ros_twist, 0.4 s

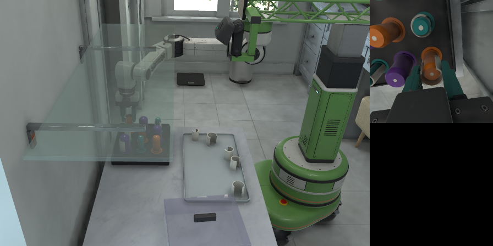R 889 239 107, -1 1 -100, 100 -1 -1, 36. Base. Camera 678 1599 929, -2 -85 -53, -100 1 3

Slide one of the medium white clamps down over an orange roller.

twist: {linear: {x: 0.000, y: 0.002, z: -0.052}, angular: {x: 0.00, y: 0.00, z: 0.00}}
gripper: {position: 0.052}
cmd_vel: {linear: {x: 0.000, y: 0.000}, angular: {z: 0.000}}
